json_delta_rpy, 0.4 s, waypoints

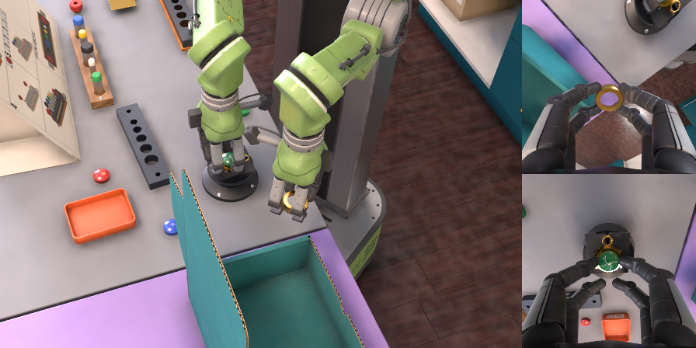R 436 85 66, -1 0 -100, 57 82 -1, 27, tips 18 -21 146, 18 22 147, -18 12 144, -18 -13 144. L 465 260 115, 0 0 -100, -98 -22 0, 23, tips 18 20 145, 18 -19 146, -18 -18 145, -18 19 145. Base. Camera 1101 606 1056, -53 -35 -77, -58 81 4

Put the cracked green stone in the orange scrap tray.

{"right": {"position": {"x": 19.3, "y": -12.1, "z": 33.2}, "rotation": {"roll": -0.3, "pitch": -0.3, "yaw": 10.7}, "grip": 0.08, "thumb": {"thumb_x": 0.0, "thumb_y": 9.4, "thumb_z": -3.2}, "index": {"index_x": 0.0, "index_y": -15.1, "index_z": -5.3}, "middle": {"middle_x": 0.0, "middle_y": -5.9, "middle_z": -2.4}, "ring": {"ring_x": 0.0, "ring_y": 5.4, "ring_z": -2.2}}, "left": {"position": {"x": 0.2, "y": 0.1, "z": 0.1}, "grip": 0.06, "thumb": {"thumb_x": -0.7, "thumb_y": -8.4, "thumb_z": -3.0}, "index": {"index_x": 1.0, "index_y": 13.6, "index_z": -5.1}, "middle": {"middle_x": 1.0, "middle_y": 11.7, "middle_z": -4.1}, "ring": {"ring_x": 1.0, "ring_y": -13.3, "ring_z": -5.0}}, "base": {"forward": -0.1, "left": 0.1, "turn_left": 0.0}}
